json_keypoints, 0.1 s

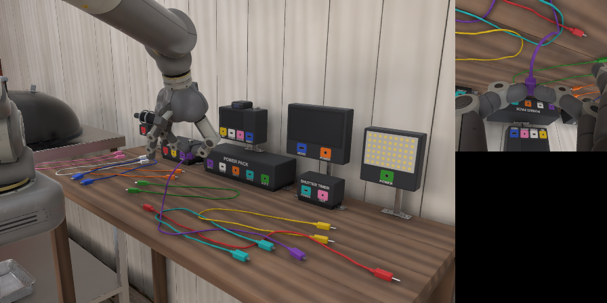R 444 -123 164, 32 19 -93, -33 94 8, 8, tips 0 -17 159, 30 94 177, 0 14 160, -30 95 176. Base. Camera -116 -783 392, 70 67 -25, 69 -72 0
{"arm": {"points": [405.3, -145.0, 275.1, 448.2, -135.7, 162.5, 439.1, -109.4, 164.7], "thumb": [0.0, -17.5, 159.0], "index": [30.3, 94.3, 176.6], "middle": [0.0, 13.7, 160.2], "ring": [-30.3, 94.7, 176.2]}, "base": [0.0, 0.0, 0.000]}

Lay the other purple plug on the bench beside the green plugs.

{"arm": {"points": [398.1, -144.6, 279.7, 438.7, -130.1, 167.3, 431.3, -111.5, 168.8], "thumb": [0.0, -8.0, 153.0], "index": [30.3, 92.9, 177.3], "middle": [0.0, -0.3, 152.8], "ring": [-30.3, 92.2, 176.9]}}
